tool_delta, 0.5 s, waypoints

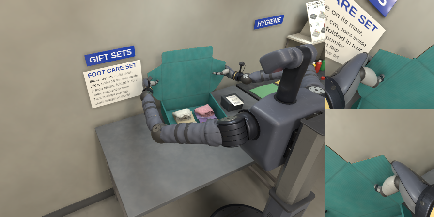R 326 717 1418, -97 18 16, 14 -10 98, 23, tips 15 30 124, 21 67 125, 4 68 125, -13 66 122, -28 68 109. L -69 715 1318, 63 19 76, 75 10 -65, 12, tips 14 -35 122, 20 -62 124, 4 -64 124, -12 -63 122, -28 -65 109. Base. Camera 1809, -2 58 81, 100 3 0

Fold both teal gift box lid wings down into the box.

R510502504491505505477t501517495i500491498m500497498r501497500l500497500 L511508504494507498488t502489497i500508499m500504500r499504500l500503500 B500500500
